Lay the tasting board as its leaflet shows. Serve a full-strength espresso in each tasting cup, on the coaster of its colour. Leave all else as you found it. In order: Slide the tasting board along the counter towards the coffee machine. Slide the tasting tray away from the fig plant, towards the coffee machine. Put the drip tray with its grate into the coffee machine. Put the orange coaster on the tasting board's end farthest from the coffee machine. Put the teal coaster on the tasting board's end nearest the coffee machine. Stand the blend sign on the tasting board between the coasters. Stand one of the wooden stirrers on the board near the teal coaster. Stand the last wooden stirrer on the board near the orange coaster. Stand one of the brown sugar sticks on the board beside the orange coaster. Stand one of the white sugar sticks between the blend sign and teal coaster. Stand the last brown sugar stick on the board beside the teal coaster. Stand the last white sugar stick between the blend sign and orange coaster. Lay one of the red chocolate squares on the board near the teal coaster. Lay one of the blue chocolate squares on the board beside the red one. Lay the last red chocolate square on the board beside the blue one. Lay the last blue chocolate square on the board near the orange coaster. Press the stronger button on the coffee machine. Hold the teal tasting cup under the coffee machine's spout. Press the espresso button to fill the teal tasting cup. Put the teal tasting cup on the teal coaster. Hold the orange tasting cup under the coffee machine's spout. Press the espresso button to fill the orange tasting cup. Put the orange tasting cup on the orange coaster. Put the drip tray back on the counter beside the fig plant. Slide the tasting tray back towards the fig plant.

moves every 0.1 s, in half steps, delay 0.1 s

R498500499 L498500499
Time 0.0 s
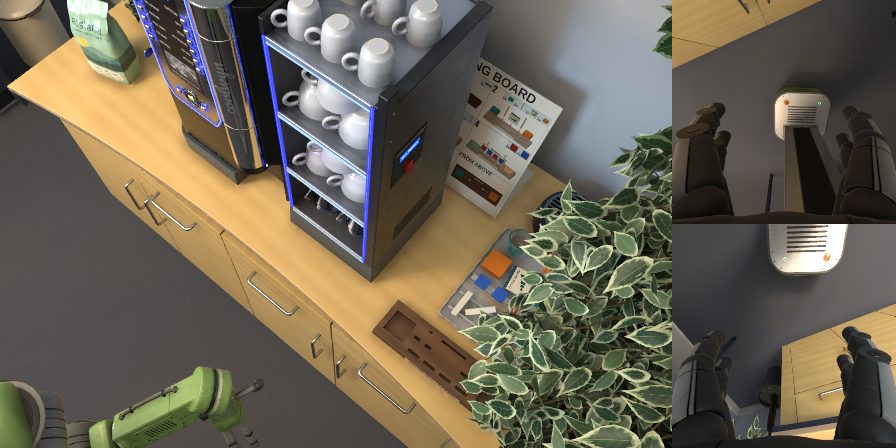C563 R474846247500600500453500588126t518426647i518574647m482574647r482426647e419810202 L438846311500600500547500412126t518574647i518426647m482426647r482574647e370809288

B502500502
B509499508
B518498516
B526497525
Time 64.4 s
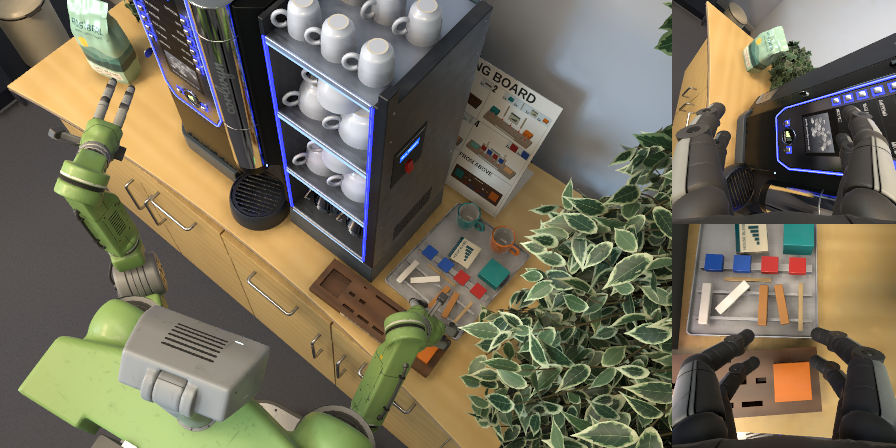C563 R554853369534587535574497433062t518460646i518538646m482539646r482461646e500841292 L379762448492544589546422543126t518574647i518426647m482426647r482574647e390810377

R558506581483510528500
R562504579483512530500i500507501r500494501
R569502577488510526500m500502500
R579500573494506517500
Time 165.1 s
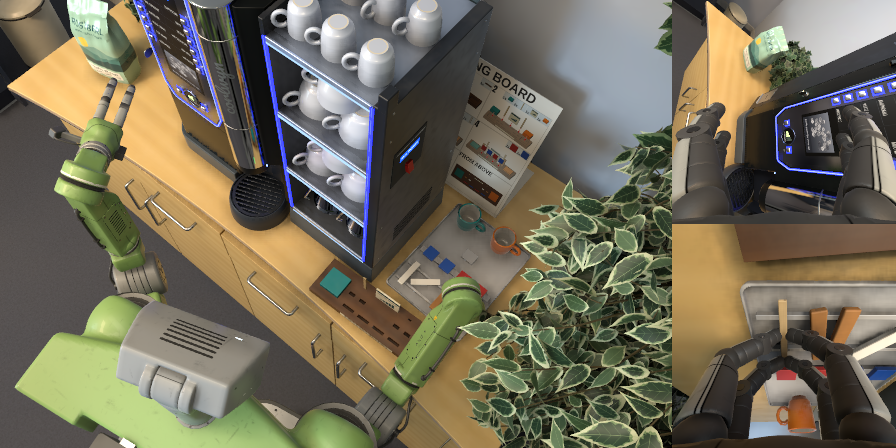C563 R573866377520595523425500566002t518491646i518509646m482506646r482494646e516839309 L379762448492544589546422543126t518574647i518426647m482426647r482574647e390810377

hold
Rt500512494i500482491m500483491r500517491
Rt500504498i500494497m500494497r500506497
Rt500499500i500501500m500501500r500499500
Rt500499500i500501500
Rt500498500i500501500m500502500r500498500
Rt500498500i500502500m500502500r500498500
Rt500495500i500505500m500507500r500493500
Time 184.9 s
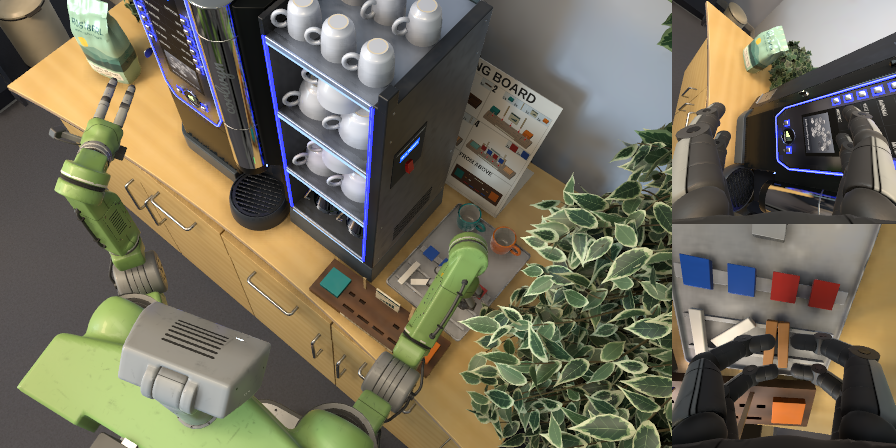C563 R566859385501600500585500447015t518485631i518515630m482515630r482485630e524821325 L379762448492544589546422543126t518574647i518426647m482426647r482574647e390810377

R501502497
hold
hold
R496504495499504498500
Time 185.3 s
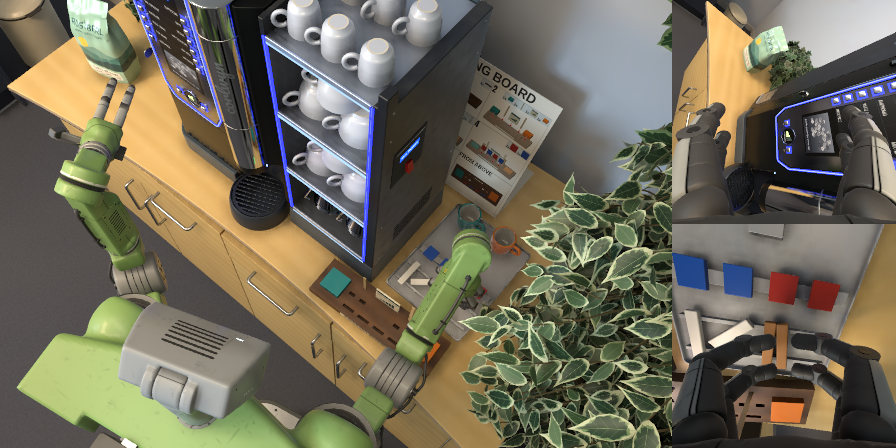C563 R566860385500600500584500446015t518485631i518515631m482515631r482485631e524821325 L379762448492544589546422543126t518574647i518426647m482426647r482574647e390810377

R493510494498510494500
R490516491495514493500e485506495 Le503500503
R489518489495516493500
R490518491495516493500
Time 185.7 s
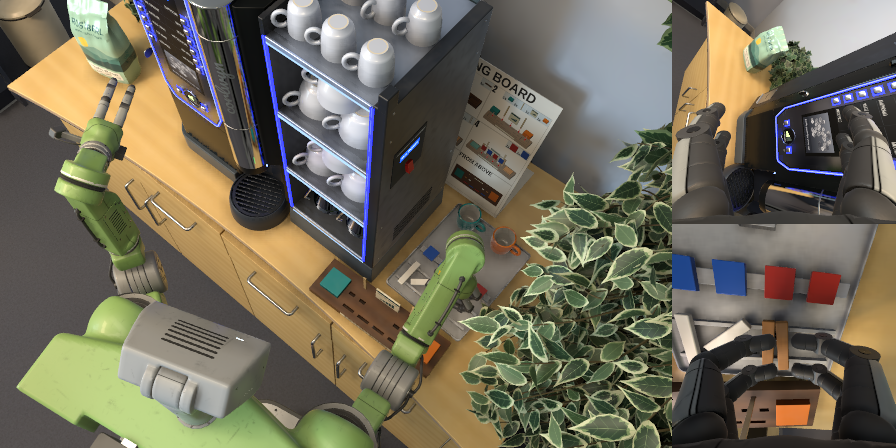C563 R564863384504600497579495439015t518485631i518515631m482515631r482485631e521823324 L379762448491544589546422543126t518574647i518426647m482426647r482574647e390810377

R492518490495514493500
R495516493496510495500
R497516497
R499514498499502498500
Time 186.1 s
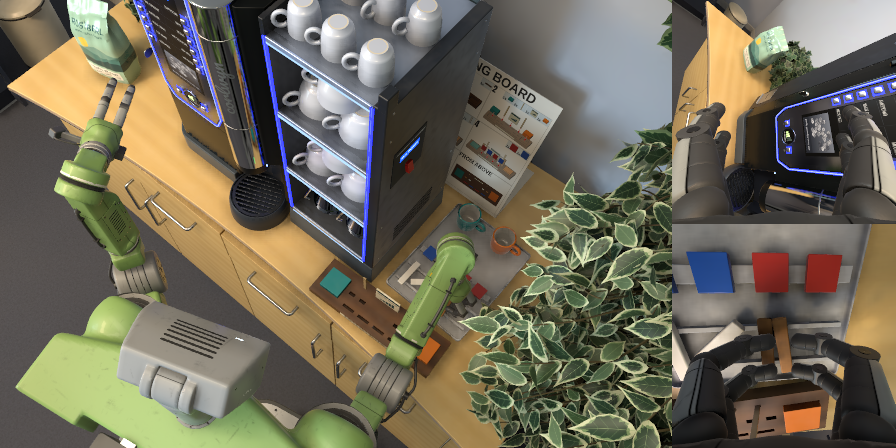C563 R563867383507600493574490434015t518485631i518515631m482515631r482485631e520825323 L379762448492544589546422543126t518574647i518426647m482426647r482574647e390810377

R499510498
hold
hold
R497502499
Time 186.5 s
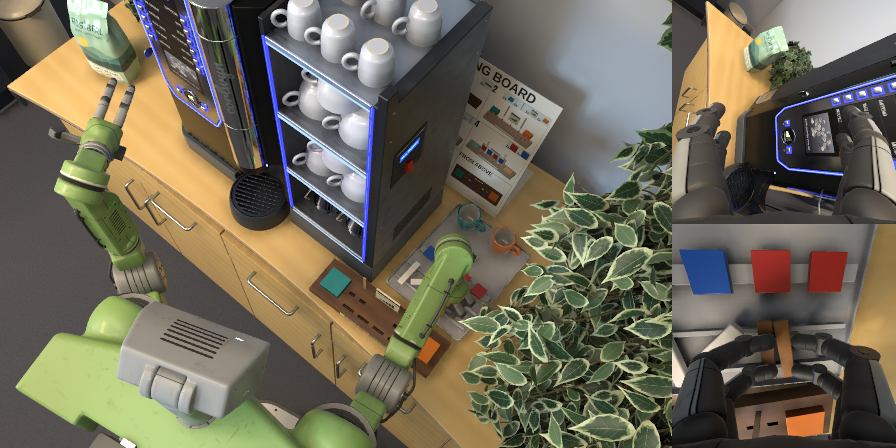C563 R563868383508599493574490433014t518485630i518515631m482515631r482485630e519826323 L379762448492544589546422543126t518574647i518426647m482426647r482574647e390810377

R493502503t500499500
R489502506
R488502509
R488502509r500498501
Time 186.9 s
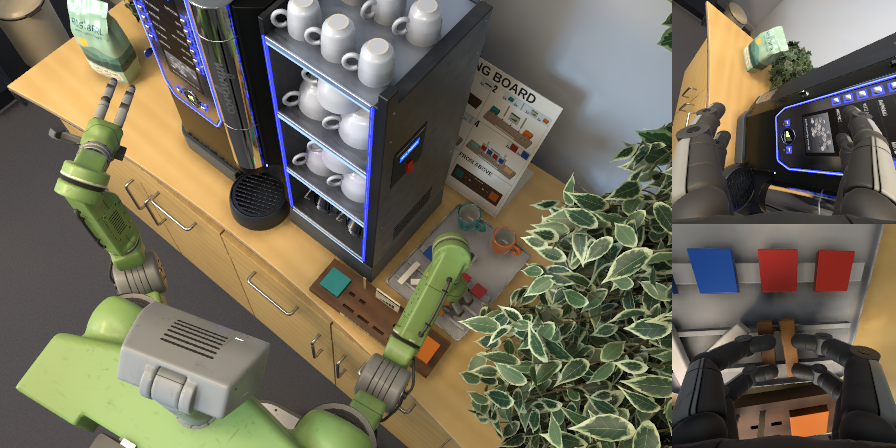C563 R561868384508599493573490433014t518485630i518515631m482515631r482486630e519826324 L379762448492544589546422543126t518574647i518426647m482426647r482574647e390810377

R488502509
R489502506t500498502
R491502505r500497502
hold
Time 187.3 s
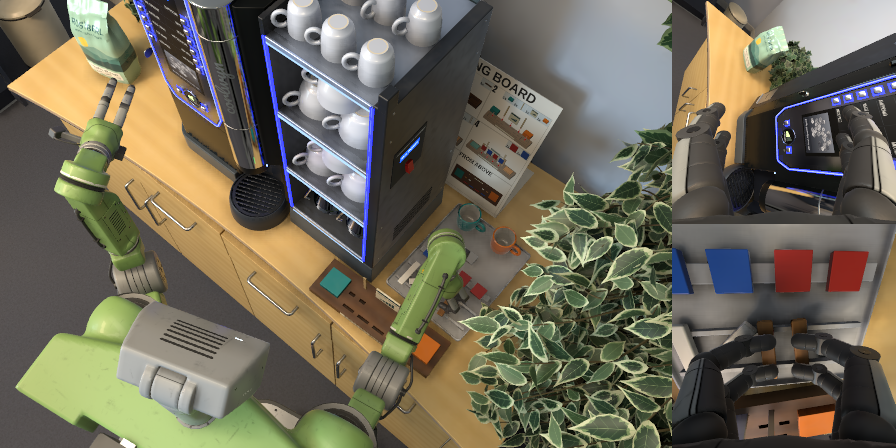C563 R559868386508599493574490433014t518485630i518515631m482515631r482485630e518826325 L379762448492544589546422543126t518574647i518426647m482426647r482574647e390810377

R497500499r500497502
R499494496
R501486497501498502500
R507480497503494503500
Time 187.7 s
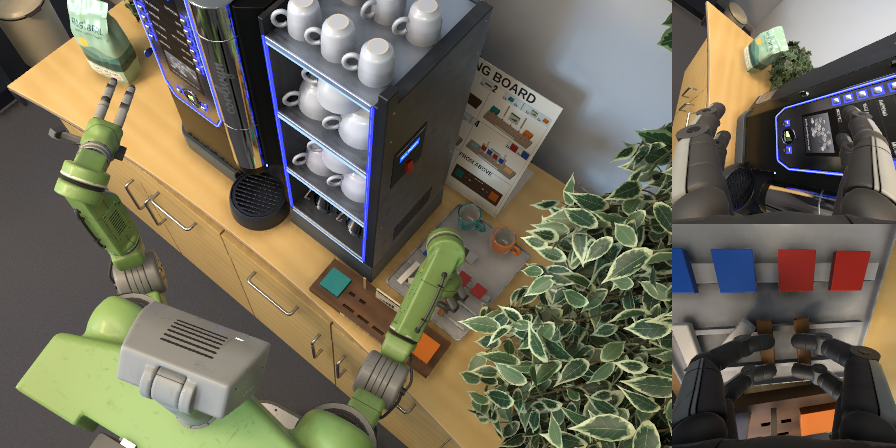C563 R559867386507600494574490433016t518483632i518515631m482515631r482483632e518825325 L379762448492544589546422543126t518574647i518426647m482426647r482574647e390810377

R515478494504490505500t500501499r500501499
R521480492505488507500
R525482493507486508500
R523484493507488508500
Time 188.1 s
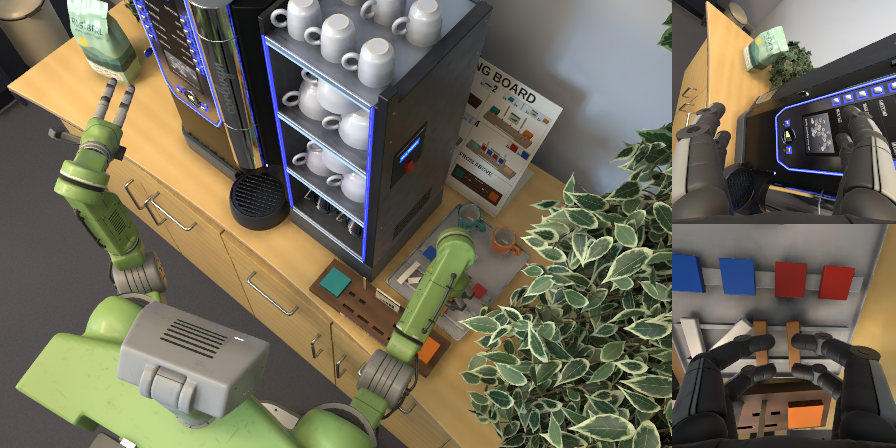C563 R563863386503600498580496440015t518484631i518515631m482515631r482484631e521823325 L379762448492544589546422543126t518574647i518426647m482426647r482574647e390810377

R518486496505490507500r500501500
R509492496503494503500
hold
hold
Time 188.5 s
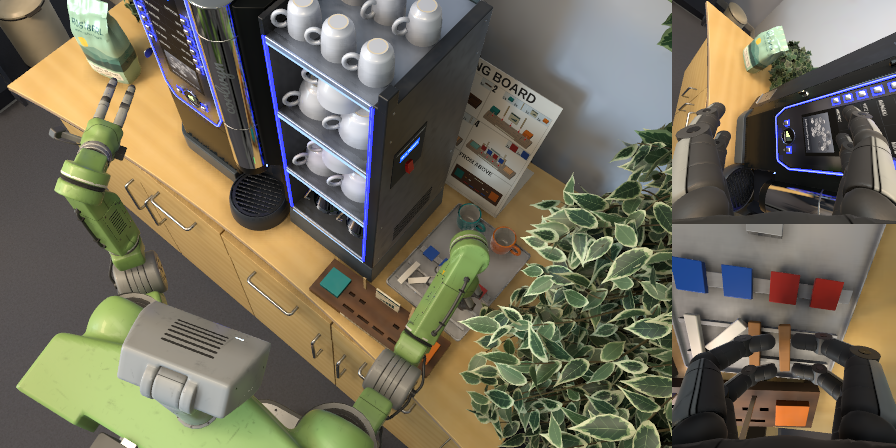C563 R565861385500600501583500444015t518484631i518515631m482515631r482484631e523821324 L379762448492544589546422543126t518574647i518426647m482426647r482574647e390810377

hold
R500512496501502502500
R500524496499504503500
R500528496498504501500
